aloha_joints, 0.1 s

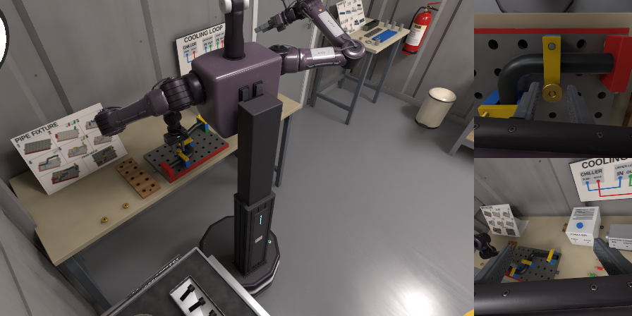R joints 87 125 -60 123 -50 50 -78, 374 -381 566, 62 61 -50, 51 -79 -33, 110. L joints 52 49 -88 115 -74 -34 154, 316 165 95, 0 0 -100, -6 100 0, 37. Torso joints 933. Base. Camera -759 553 1126, 58 -41 -70, -57 -82 0
[0.902, 0.855, -1.530, 2.002, -1.293, -0.587, 2.689, 0.34, 1.514, 2.177, -1.039, 2.144, -0.876, 0.877, -1.364, 1.00, 0.933, 0.000, 0.000, 0.000]

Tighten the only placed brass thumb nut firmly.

[0.901, 0.852, -1.531, 2.001, -1.294, -0.588, 2.690, 0.34, 1.514, 2.176, -1.039, 2.144, -0.876, 0.877, -1.364, 1.00, 0.933, 0.000, 0.000, 0.000]
